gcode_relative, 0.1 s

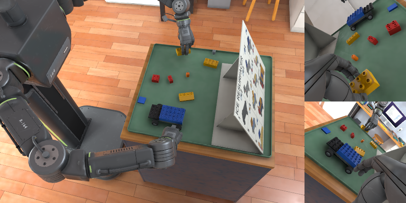R 587 -193 121, 0 0 -100, 3 100 0, 76, tips 12 -5 104, 20 84 105, 5 83 105, -9 34 55, -18 32 50. L 550 306 57, 0 0 -100, -41 91 0, 27, tips 13 -19 104, 20 -58 105, 6 -58 105, -8 -34 48, -18 -34 44. Base. Camera 691 -512 958, -21 48 -85, 97 24 -10

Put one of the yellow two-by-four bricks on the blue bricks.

T1 G91 G1 X0.0 Y0.0 Z0.0 A0.0 B0.0 C0.0 S75.5
T2 G91 G1 X0.5 Y-13.3 Z7.0 A0.0 B0.0 C-1.0 S12.0
